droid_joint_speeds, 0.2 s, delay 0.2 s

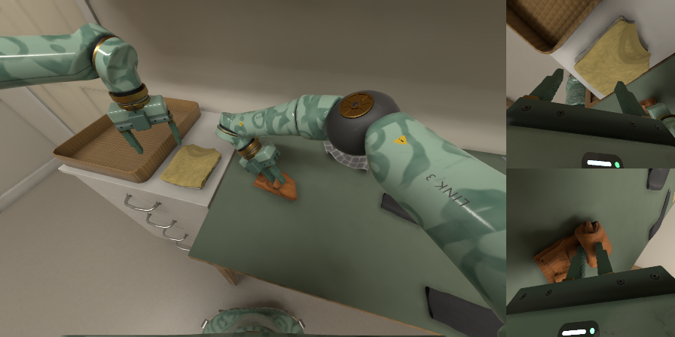R joints 107 -11 -126 56 -118 135 34, 498 -76 831, -30 -63 -72, -30 -66 69, 18. L joints 126 46 -114 96 -104 98 -144, 542 258 940, -1 -1 -100, 35 -94 1, 90. Torso joints 224. Base. Head 0 50. Camera 194 0 1253, 64 0 -77, 0 -100 0

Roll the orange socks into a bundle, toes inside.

[0.04, 0.04, 0.01, 0.08, 0.00, 0.00, 0.02, 0.82, 0.00, 0.00, 0.00, 0.00, 0.00, 0.00, 0.00, 0.18, 0.000, 0.000, 0.000, 0.00, 0.00, 0.00]
